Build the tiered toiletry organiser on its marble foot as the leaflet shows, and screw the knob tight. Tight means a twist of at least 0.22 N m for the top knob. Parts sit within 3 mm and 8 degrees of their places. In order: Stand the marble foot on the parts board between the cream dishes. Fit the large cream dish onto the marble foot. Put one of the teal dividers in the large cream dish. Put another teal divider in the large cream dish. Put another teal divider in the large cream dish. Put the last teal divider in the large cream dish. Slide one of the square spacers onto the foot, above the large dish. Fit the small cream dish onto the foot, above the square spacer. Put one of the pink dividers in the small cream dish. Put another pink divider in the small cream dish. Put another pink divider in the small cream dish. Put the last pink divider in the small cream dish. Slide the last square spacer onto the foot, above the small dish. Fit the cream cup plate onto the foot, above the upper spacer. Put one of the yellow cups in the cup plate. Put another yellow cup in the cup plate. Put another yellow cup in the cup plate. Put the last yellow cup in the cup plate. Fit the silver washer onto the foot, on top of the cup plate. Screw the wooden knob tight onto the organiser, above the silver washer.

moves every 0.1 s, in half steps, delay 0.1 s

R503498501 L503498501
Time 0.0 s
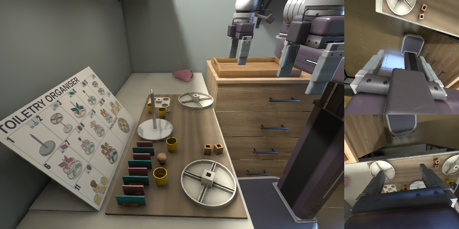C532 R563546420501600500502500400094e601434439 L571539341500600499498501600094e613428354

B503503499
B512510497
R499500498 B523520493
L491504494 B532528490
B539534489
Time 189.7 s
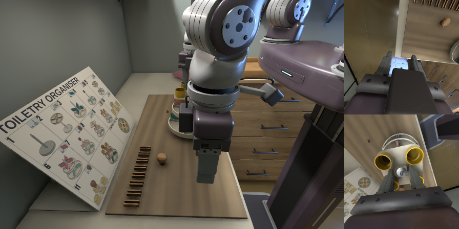C532 R519566401502600500594499466040e550447410 L515564304500600500509500600051e550448316

R504484502 L495506515500492500500
R502474506 L488514529500486500500
R501472523 L475528553500474500500
R502476547 L463540575500462500500
R505486573 L458546585500458500500
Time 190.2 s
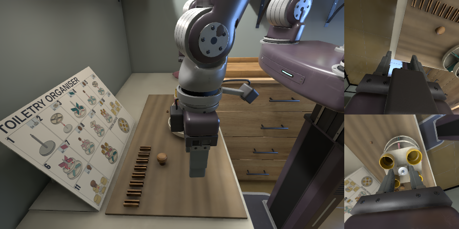C532 R519561406501600500594499466040e553443414 L509570315501600500489500599054e543453322

R507496594500502500500 L456548589501456502500
R507504601 L457548591499454503500
R505508602 L457548588501454502500
R505508602 L458550585502456503500
R507508601 L462552580502460503500
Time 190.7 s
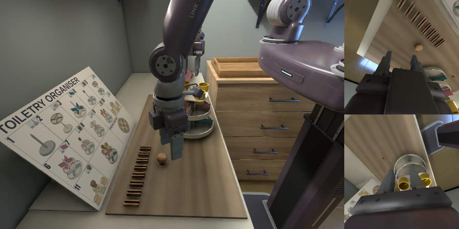C532 R520562432501600499594498465040e553443430 L496584339500600499449501586054e532467337

R508508600 L469552566501468502500
R508508595 L477548549501476502500
R507508579 L487536528502486503500
R506506563 L495524511502494503500
R504502543 L498512501501498502500
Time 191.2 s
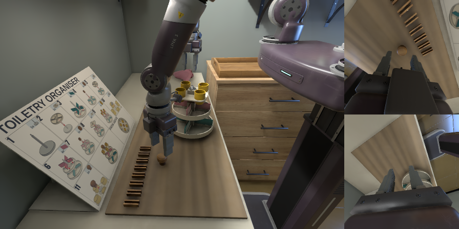C532 R521564456501600498594498465040e553446444 L490596350500600499433501574054e527480344

R504500524
R502500511
hold
R502498499
hold
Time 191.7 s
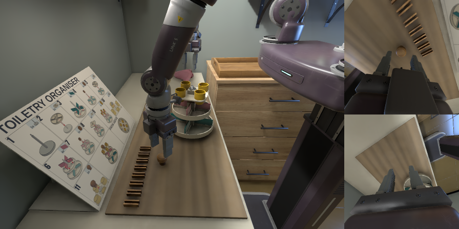C532 R521565459501600499594499465040e553446446 L490597350500600499433500574054e527480344

hold
hold
hold
R502498496 L502498496
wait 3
L502508499
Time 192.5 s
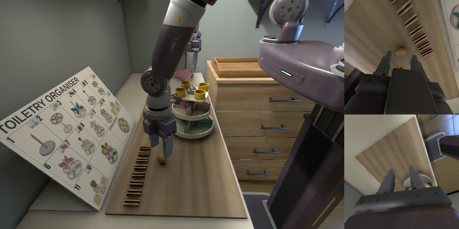C532 R521564459501600499594499465040e553446446 L490596350500600499433500574054e527480344

L503518498
L502526496
L501532497
L502530499
L502524499
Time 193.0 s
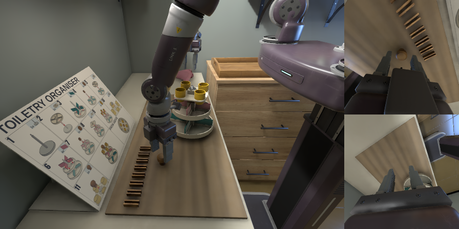C532 R521565459501600499594499465040e553446446 L490603349500600499433501574054e525487344

L502516499
L502508499
hold
L502500499
L502500499500500500460
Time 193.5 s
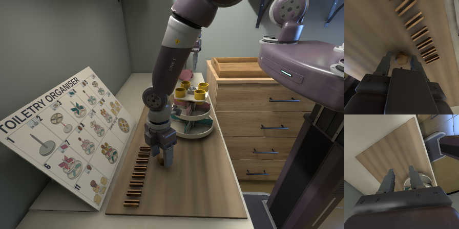C532 R521564459501600499594499465040e553446446 L490607349500600499433500574054e525489344

L502498499500500500460
L502498499500500500460
L504498499500500500490
L502498499501500502490
L502498499501500502490
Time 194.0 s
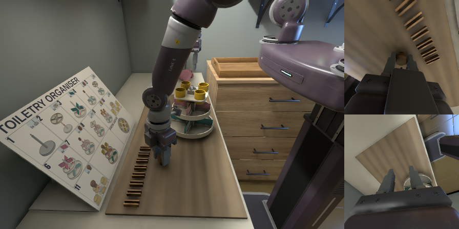C532 R521565459501600499594499465040e553446446 L490607350500600499433500574032e525489344

hold
hold
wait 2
L502482499500498500500
L504462502500492500500
L511438517500478500500
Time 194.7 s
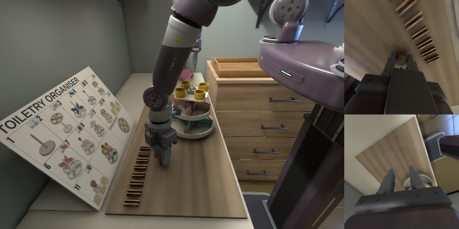C532 R521565459501600499594499465040e553446446 L490604350499600500432500573032e526485344

L520420530502464499500
L527410542501456497500
L530408550501454497500
L530408552502454499500
L531408554500454500500
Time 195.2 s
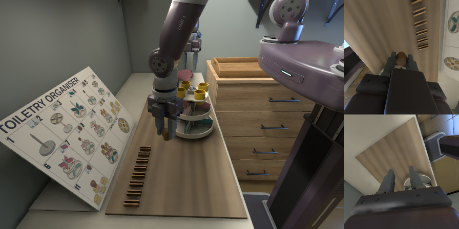C532 R522565459501600499594499465040e553446446 L496582360499600500410499544032e536465350

L534410555501452497500
L536414558501452497500
L541424566501450497500
L546436573502448499500
L548452581500450500500
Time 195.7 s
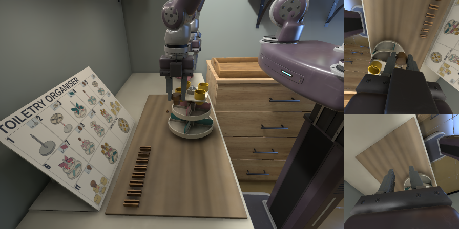C532 R521565459501600499594499465040e553446446 L505559377499600499400499499032e550450357

L551468584499452498500
L546482577502458499500
L539492563502466499500
L527498542502478499500
L518500524502488499500
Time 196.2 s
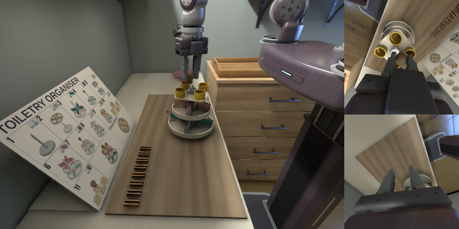C532 R522565459501600499594499465040e553446446 L516554397499600498408498461032e557449366

L509500511502494499500
L504498502
hold
hold
hold
L502512496
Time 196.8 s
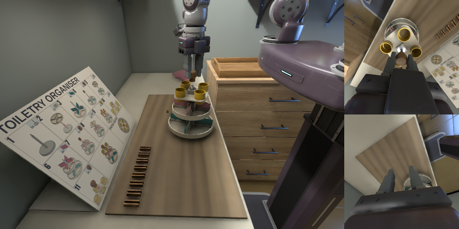C532 R521565459501600499594499465040e553446446 L518554399499600499410499457032e557449367

L502524496501500502500
L502524496
L502518496
L503512498
L503512498
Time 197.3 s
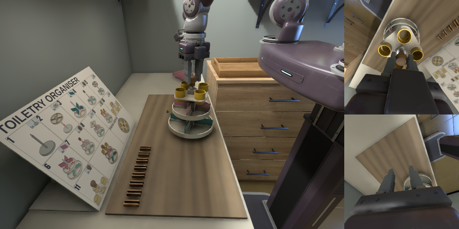C532 R522564459501600499594499465040e553446446 L518558399499600499410499457032e555452368

hold
L502500499
hold
hold
hold
L501500497500546500500
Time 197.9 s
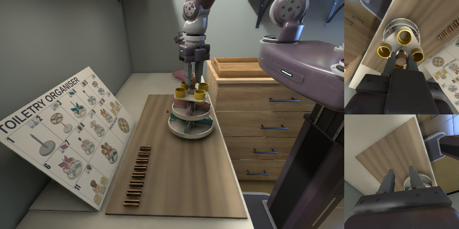C532 R522565459501600499594499465040e553446446 L518560399499600499410499457032e555452368

L499500498501592502500
L499500498501608502500
L499500498501610502500
L499500498501610502500
L500500500501610502500
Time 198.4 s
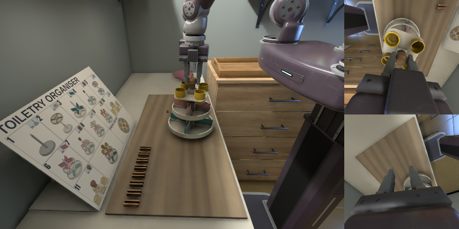C532 R521565459501600499594499465040e553446446 L517560399499600500409499541032e555452368

L500500500501610502500
L500500500501610502500
L500500500503610501500
L501500502503610501500
L503500501503610501500
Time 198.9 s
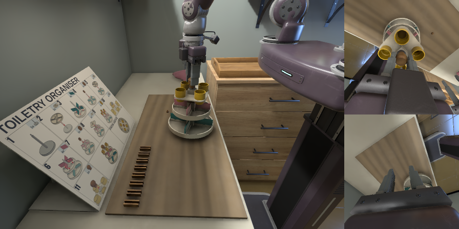C532 R522565459501600499594499465040e553446446 L517560399500600500490500600032e555453368

L503500501503610501500
L503500501503610501500
L503500501503610501500
L504500499503610501500
L504500499502610499500
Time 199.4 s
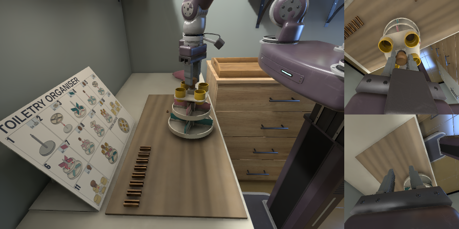C532 R522565459501600499594499465040e553446446 L517560400500600500581500558032e555453369

L503500498502610499500
L503500498502608499500
L503500498500610500500
L503500498500610500500
L503500498500608500500
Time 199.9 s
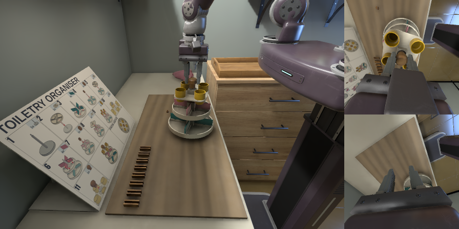C532 R522565459501600499594499465040e553446446 L518560400500600499591499458032e555453369

L502500496500608500500
L502500496500610500500
L502500496500610500500
L502500496500610500500
L502500496500602500500
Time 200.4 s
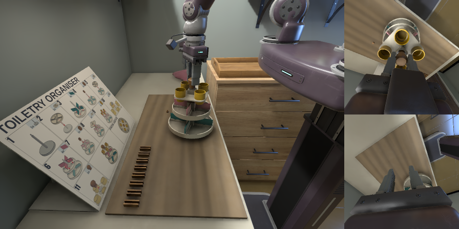C532 R522565459501600499594499465040e553446446 L518560399500600499509499400032e555453369

L501500497500562500500
hold
hold
L501500497500500500500
hold
hold
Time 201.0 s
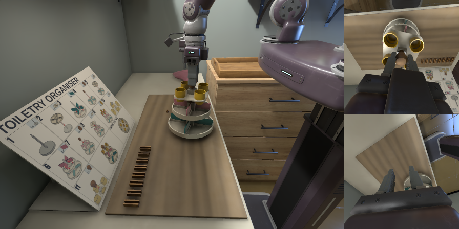C532 R522565459501600499594499465040e553446446 L518560399500600499470499404032e555453369

L502500499500500500513
hold
hold
hold
L502498496500474500500
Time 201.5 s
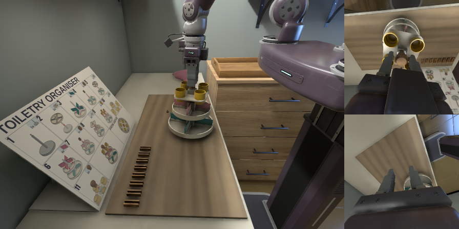C532 R521565459501600499594499465040e553446446 L518560399500600499470499405045e555453369

L502496496500430500500
L502496499501400502500
L502498499500392500500
L501498497500390500500
L501498497500390500500
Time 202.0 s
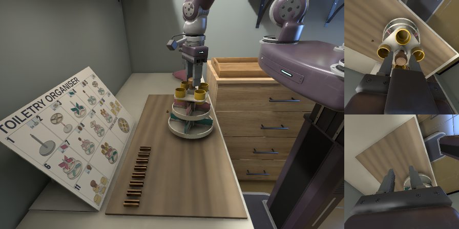C532 R521565459501600499594499465040e553446446 L518560399500600499555499416045e555453369

L502498499500392500500
L502498499500392500500
L502498499500392500500
L502498499500392500500
L501498497500392500500
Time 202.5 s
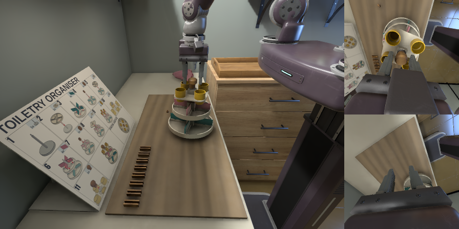C532 R521565459501600499594499465040e553446446 L518560399500600500600500505045e555453368

L501498497500390500500
L503498498500390500500
L503498498500392500500
L503498498500392500500
L502498499502392499500
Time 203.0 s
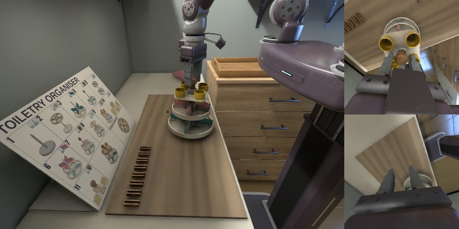C532 R521565459501600499594499465040e553446446 L518560399500600500545500589045e555453368

L502498499502392499500
L502498496500392500500
L502498496500392500500
L502498499500392500500
L502498499500390500500
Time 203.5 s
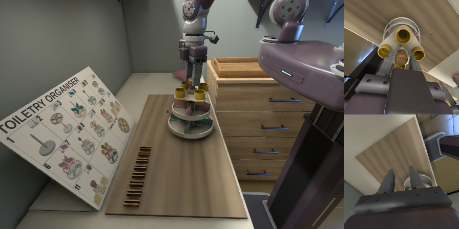C532 R521565459501600499594499465040e553446446 L518560399500600500446500584045e555452368

L503500498502390499500
L502500496502392499500
L501498497500392500500
L502498499500392500500
L503498498500392500500
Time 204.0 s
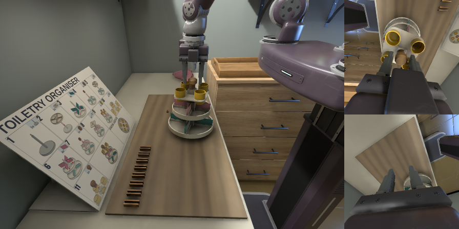C532 R521565459501600499594499465040e553446446 L518560399499600500400499494045e555452368

L502498496500416500460
L502498499500460500460
L502498499500490500467
hold
L502498499500526500500
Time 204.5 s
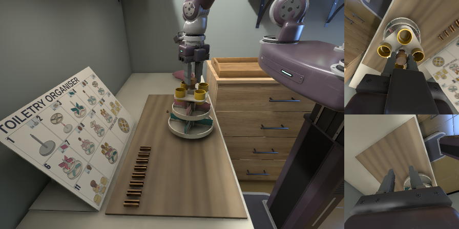C532 R522564459501600499594499465040e553446446 L518560399499600500410499457032e555452368

L502500499500570500500
L502500499501600502500
L502500499501610502500
L502500499500608500500
L502500499501608502500
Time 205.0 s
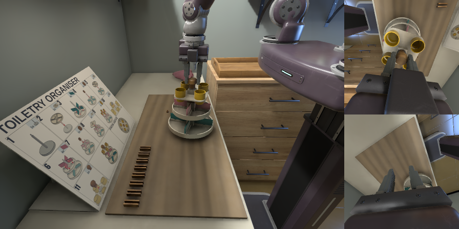C532 R521565459501600499594499465040e553446446 L518560399500600500409500542032e555453368

L502500499501610502500
L502500499501608502500
L502500499501608502500
L502500499501610502500
L502500499501610502500
